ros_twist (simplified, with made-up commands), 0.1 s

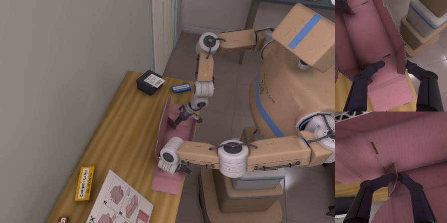R 460 -106 41, 46 -9 -88, 48 86 15, 0, tips 0 1 140, 0 12 147. L 460 141 55, -21 -42 -88, -81 58 -8, 41, tips 0 36 146, 0 -22 147. Base. Camera 546 668 1067, -4 -64 -77, -100 5 1

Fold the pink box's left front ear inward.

right_twist: {linear: {x: 0.000, y: 0.000, z: 0.000}, angular: {x: 0.00, y: 0.00, z: 0.00}}
right_gripper: {position: 0.000}
right_thumb: {thumb_x: 0.000, thumb_y: 0.000, thumb_z: 0.000}
right_index: {index_x: 0.000, index_y: 0.000, index_z: 0.000}
left_twist: {linear: {x: -0.005, y: 0.006, z: -0.003}, angular: {x: 0.43, y: -0.24, z: -0.66}}
left_gripper: {position: 0.036}
left_thumb: {thumb_x: 0.000, thumb_y: 0.000, thumb_z: 0.000}
left_index: {index_x: 0.000, index_y: 0.017, index_z: 0.000}
cmd_vel: {linear: {x: 0.000, y: 0.000}, angular: {z: 0.00}}
